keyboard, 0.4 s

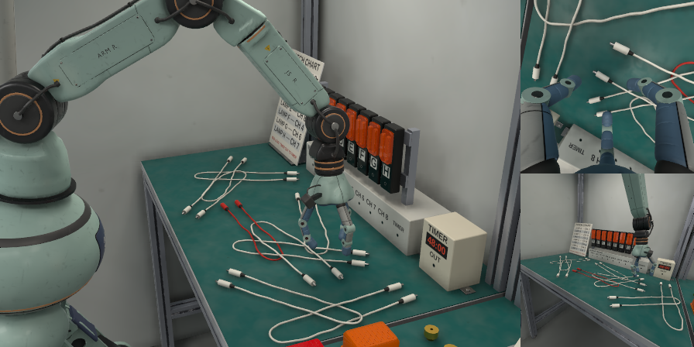R 142 610 1043, 6 99 -15, -41 17 90, 72, tips 0 -50 147, 35 20 147, -35 20 147. Base. Camera 681, -1 40 92, 100 2 0

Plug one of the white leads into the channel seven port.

> d1 f11 w1 x35 thumb 0 14 0 index -13 -7 0 middle 12 -7 0
